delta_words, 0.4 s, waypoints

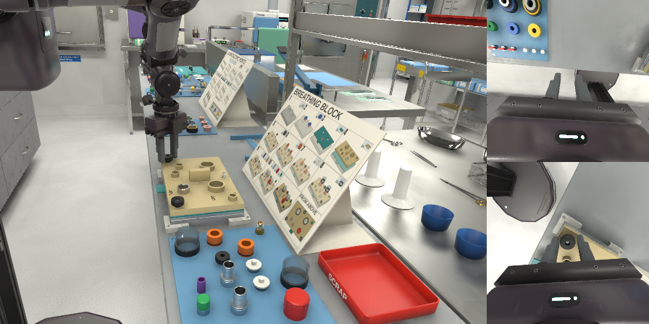R -192 402 930, 0 100 0, 61 0 79, 35. L -272 300 1197, 0 100 0, 28 0 -96, 27. Base. Camera 1321, 2 40 92, 100 -6 0

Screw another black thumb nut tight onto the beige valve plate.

R near 1 tipaway 0 close 35 L right 0 B500500500
